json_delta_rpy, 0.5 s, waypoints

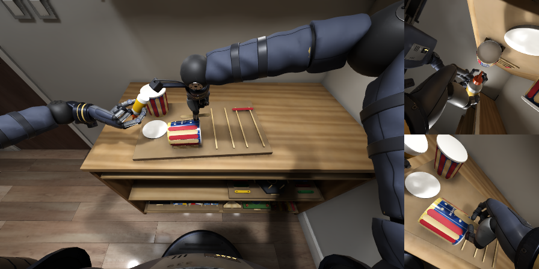R 526 34 147, -12 -8 -99, 98 12 -13, 5, tips 18 33 107, 18 60 108, 6 45 63, -10 43 56, -22 42 51. L 521 226 192, 64 -75 15, 67 64 38, 29, tips 15 -23 125, 24 -67 125, 6 -69 126, -10 -43 55, -22 -42 50. Base. Head 1 50. Camera 127 2 521, 64 1 -77, 2 -100 0

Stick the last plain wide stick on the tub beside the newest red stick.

{"right": {"position": {"x": -6.2, "y": 47.1, "z": -24.0}, "rotation": {"roll": -0.9, "pitch": 1.7, "yaw": -0.6}, "grip": 0.00, "thumb": {"thumb_x": 0.7, "thumb_y": 4.4, "thumb_z": -2.5}, "index": {"index_x": 1.4, "index_y": -4.9, "index_z": -2.1}, "middle": {"middle_x": 0.0, "middle_y": -0.8, "middle_z": 0.6}, "ring": {"ring_x": -0.1, "ring_y": 0.3, "ring_z": -0.3}, "little": {"little_x": 0.7, "little_y": -0.9, "little_z": 0.8}}, "left": {"position": {"x": 0.3, "y": 0.0, "z": -0.1}, "grip": 0.15, "thumb": {"thumb_x": 0.4, "thumb_y": -10.1, "thumb_z": -2.0}, "index": {"index_x": -0.7, "index_y": 4.8, "index_z": -1.1}, "middle": {"middle_x": -0.3, "middle_y": 5.1, "middle_z": -1.1}, "ring": {"ring_x": -0.1, "ring_y": -0.2, "ring_z": -0.1}, "little": {"little_x": 0.4, "little_y": 0.0, "little_z": -0.1}}, "head": {"pan": -0.1, "tilt": 0.0}}
